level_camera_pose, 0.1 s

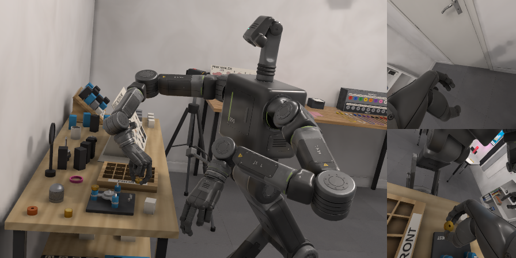R -115 612 1393, 0 100 0, 95 0 -31, 19, tips 15 27 124, 24 61 125, 7 60 125, -10 42 56, -22 42 51. L 78 557 1006, 0 100 0, 50 0 86, 45, tips 15 -17 124, 24 -77 126, 7 -76 126, -10 -40 66, -22 -39 60. Base. Camera 690, 4 27 96, 99 -14 0
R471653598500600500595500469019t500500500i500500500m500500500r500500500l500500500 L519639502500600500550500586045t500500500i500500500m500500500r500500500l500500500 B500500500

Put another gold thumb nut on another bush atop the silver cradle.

R460649595500600500592500462004t501513497i499493498m499495498l501499501 Li500501499m500500499
